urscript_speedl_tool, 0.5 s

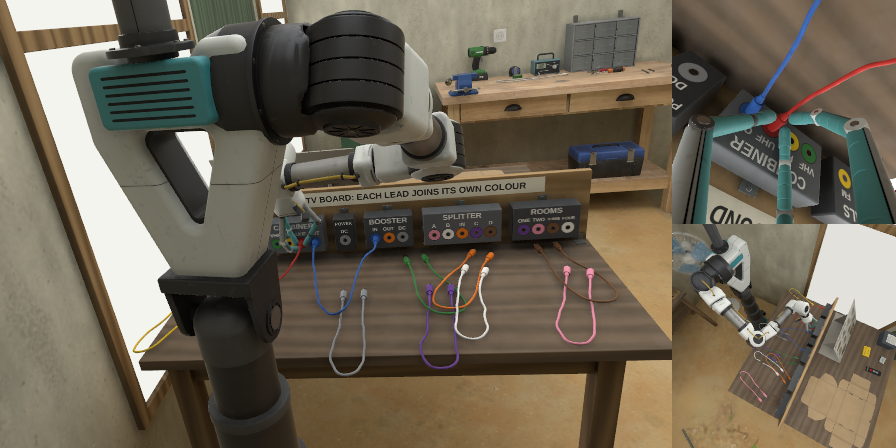R -162 546 1160, 1 91 42, -100 4 -6, 15, tips 0 -18 198, 11 7 198, -9 6 198. Base. Camera 616, -5 40 92, 99 11 0

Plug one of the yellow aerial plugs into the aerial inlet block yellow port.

speedl(in_tool([0.051, 0.165, -0.066, -0.05, 0.12, 0.21]), a=5)
rq_move(209)
set_thumb([0.000, -0.009, 0.001])
set_index([0.016, 0.010, 0.003])
set_middle([-0.018, 0.009, 0.002])
set_base([0.000, 0.000, 0.000])
